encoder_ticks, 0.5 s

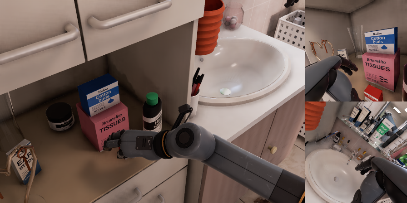R joints 100 43 -56 100 -107 101 -106, 475 54 338, 0 0 -100, 100 0 0, 96, tips 17 -13 122, 29 106 124, 6 107 125, -18 107 121. L joints -12 70 0 90 24 -30 90, 567 643 82, 54 -8 -84, -54 -80 -27, 86, tips 16 5 124, 28 -98 125, 6 -98 125, -13 -40 66. Torso joints 614. Camera 112 918 681, 60 -47 -64, -62 -78 -1
3183,2535,1410,3182,829,3194,842,96,17,-13,122,29,106,124,6,107,125,-18,107,121,1911,2848,2051,3077,2318,1703,3068,86,16,5,124,28,-98,125,6,-98,125,-13,-40,66,614

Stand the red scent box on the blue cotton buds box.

3184,2534,1411,3181,830,3194,841,96,17,-13,122,29,106,124,6,107,125,-18,107,121,1896,2790,2026,3089,2095,1645,3500,87,16,5,124,28,-98,125,6,-99,125,-13,-40,66,613
